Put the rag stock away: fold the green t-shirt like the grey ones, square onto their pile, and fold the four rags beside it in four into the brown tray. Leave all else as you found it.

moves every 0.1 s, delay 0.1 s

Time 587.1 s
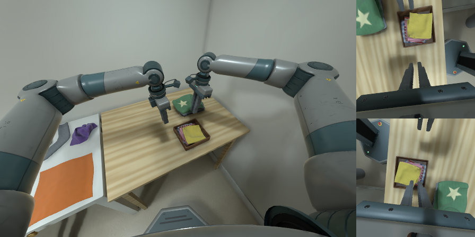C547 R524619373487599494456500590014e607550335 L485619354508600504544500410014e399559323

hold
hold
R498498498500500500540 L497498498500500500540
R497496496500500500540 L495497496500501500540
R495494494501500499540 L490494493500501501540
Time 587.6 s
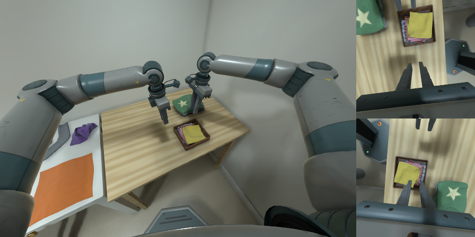C547 R523619373487599494456500590041e606550335 L484619354508600504544500410038e399559323

R493491492501500499525 L486493490500501501527e488492495
R490488490501499498500 L480490487500502502500e484490493
R487486488 L475489485
R485484487501500498500e487487505 L472487483499503502500
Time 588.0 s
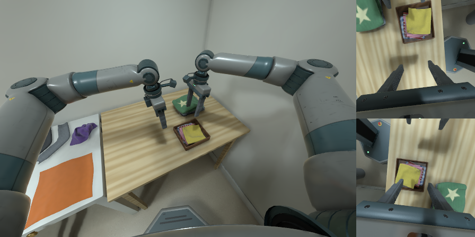C547 R521616371489599495456500590080e605549335 L479616351506600504543501409080e395556322

R484484486501500498500 L470486481498503502500
R483483485501500498500 L469485480498503503500
R483483484501500498500 L469485480499502503500
R484483485501500498500 L470486481499502503500
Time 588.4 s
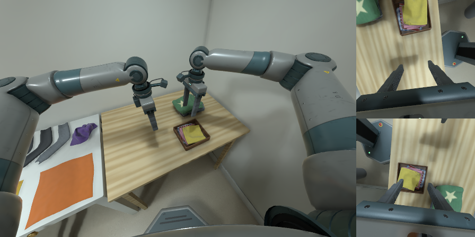C547 R516611366491600496456500590080e602545337 L469613345504600502539500408080e387554318

R486484486 L472487482499503503500
R488486488500499498500 L476489484
R490488490 L480490487499502502500
R492491492500500499500 L486493490
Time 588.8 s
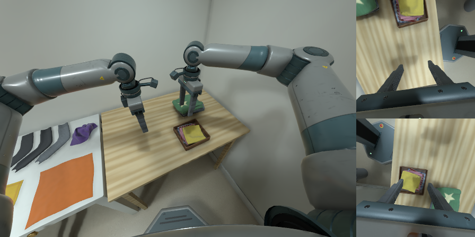C547 R511606362493600497456500590080e597541338 L460608339501600502537501407080e380551313

R495494494 L490495493499501501500
L495497496
hold
R500498499
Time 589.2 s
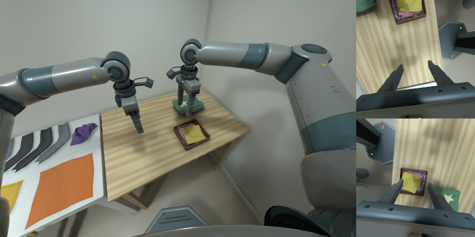C547 R509605360494600497456500590080e595539339 L457607337501600501536500407080e377550310

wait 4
R501500499 L501499499
L502499499
hold
R501499498
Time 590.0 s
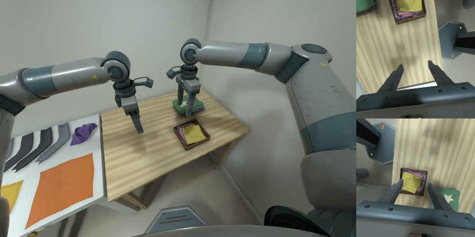C547 R509605361494600497456500590080e595539339 L457607337500600500536500407080e377550310

hold
hold
hold
hold
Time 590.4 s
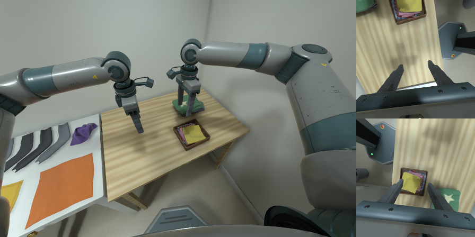C547 R509605360494600497456500590080e595539339 L457607337500600500536500407080e377550311

hold
hold
hold
hold
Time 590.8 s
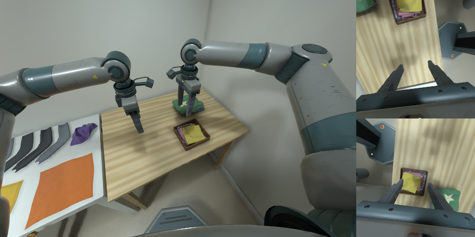C547 R509605360494600497456500590080e595539339 L457607337500600501536500407080e377550311

hold
hold
hold
hold
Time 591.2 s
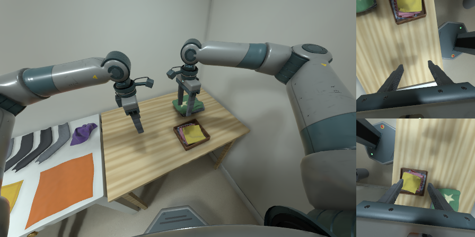C547 R509605360494600497456500590080e595539339 L457607337500600501536500407080e377550311

done
